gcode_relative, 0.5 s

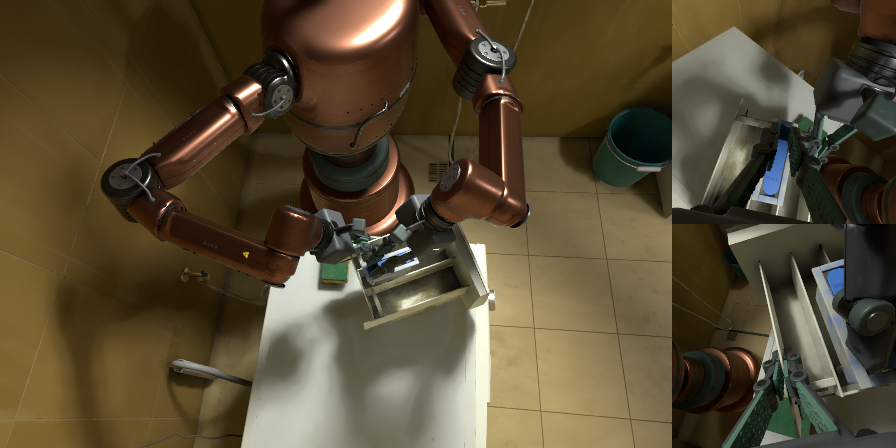R 480 -307 1005, 20 50 -84, 93 -38 0, 2. L 547 -343 1098, -22 -53 -81, -93 37 1, 15. Camera 763 -518 1954, -36 18 -91, 65 75 -11

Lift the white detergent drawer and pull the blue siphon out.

T1 G91 G1 X0.0 Y0.0 Z0.0 A0.0 B0.0 C0.0 S0.0
T2 G91 G1 X1.5 Y5.4 Z11.6 A0.0 B0.0 C0.0 S0.0
